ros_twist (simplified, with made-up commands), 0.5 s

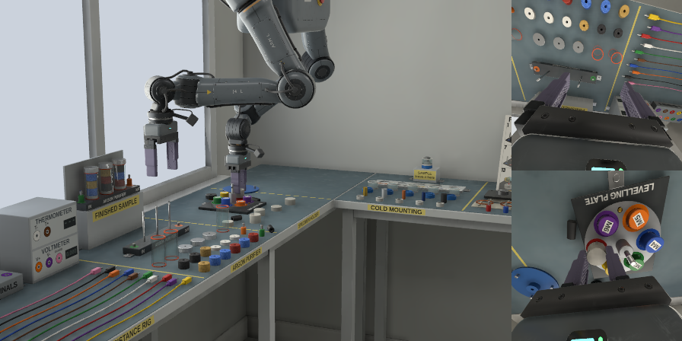R 287 -290 54, 0 0 -100, 0 100 0, 34. L 200 350 247, 0 0 -100, 0 100 0, 94. Base. Camera -930 2206 662, 41 -89 -19, -91 -42 -1

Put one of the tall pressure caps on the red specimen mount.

right_twist: {linear: {x: 0.001, y: -0.001, z: -0.003}, angular: {x: 0.00, y: 0.00, z: 0.00}}
right_gripper: {position: 0.050}
left_twist: {linear: {x: 0.000, y: 0.000, z: 0.000}, angular: {x: 0.00, y: 0.00, z: 0.00}}
left_gripper: {position: 0.094}
cmd_vel: {linear: {x: 0.000, y: 0.000}, angular: {z: 0.000}}
